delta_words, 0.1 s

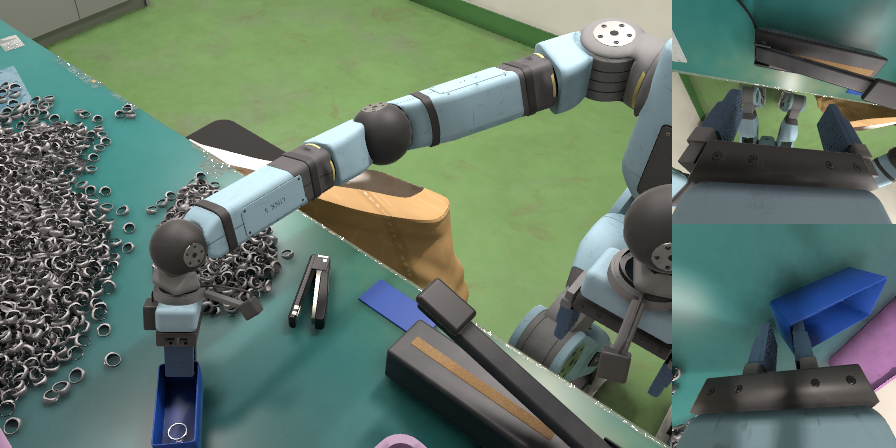R -219 808 555, -5 90 -44, 9 -43 -90, 22. L 289 579 416, 0 100 0, -74 0 67, 94. Camera 851, 0 69 72, 100 0 0

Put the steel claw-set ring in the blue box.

R left 1 up 1 away 12 tipaway 0 close 1 L right 0
